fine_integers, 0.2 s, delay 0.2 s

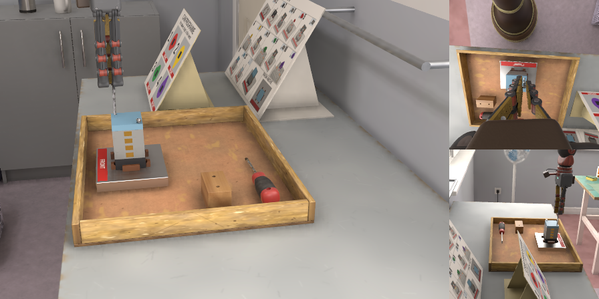R 461 211 193, 0 0 -100, -24 97 0, 7. Base. Camera 616 -842 494, 5 92 -40, 100 -5 0
46131,21079,19293,3770,-31179,53,737,0,0,0

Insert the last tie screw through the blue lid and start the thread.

46097,21134,16398,3768,-31193,44,0,14,18,1
